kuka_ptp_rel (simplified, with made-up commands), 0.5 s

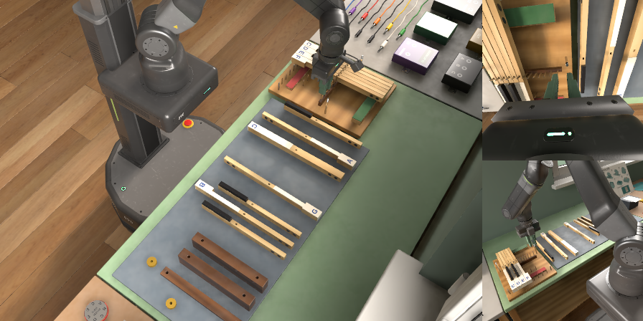R joints -33 40 90 0 49 32, 504 208 113, 2 1 -100, 1 -100 -1, 17. Torso joints 405. Base. Camera 918 -766 1258, -33 45 -83, 81 59 -1

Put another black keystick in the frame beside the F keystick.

PTP_REL {A1 4.73, A2 0.20, A3 6.02, A4 0.19, A5 -5.59, A6 -4.87}
